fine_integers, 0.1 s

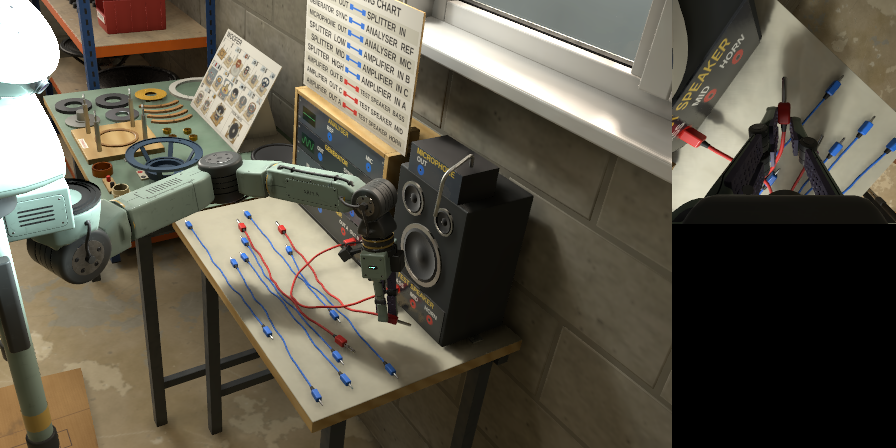R 772 -253 74, 7 -22 -97, -80 -60 8, 14. Base. Camera 69 -1115 954, 47 71 -52, 86 -51 7
77169,-25326,7353,26530,-13145,2380,1377,0,0,0

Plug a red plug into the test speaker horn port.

77368,-25827,7953,27506,-10864,2491,0,14,0,0
